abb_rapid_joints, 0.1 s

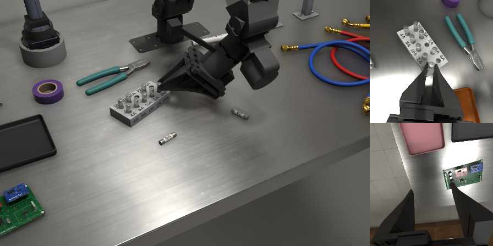R joints 1 27 72 83 89 -3, 397 -296 119, -4 1 -100, -6 100 2, 75. L joints -2 20 122 62 50 56, 276 172 42, -29 -65 -70, -92 39 2, 14. Camera 966 -165 610, -65 37 -66, 48 88 1
T_ROB_R: MoveAbsJ [0.6,26.7,72.4,83.1,89.2,-3.1], vmax, fine, tool0;
T_ROB_R: g_MoveTo 75.0;
T_ROB_L: MoveAbsJ [-2.4,19.8,122.2,62.4,50.3,56.2], vmax, fine, tool0;
T_ROB_L: g_MoveTo 13.8;

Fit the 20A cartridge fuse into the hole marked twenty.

T_ROB_L: MoveAbsJ [-2.8,18.0,120.0,66.5,50.4,55.7], vmax, fine, tool0;
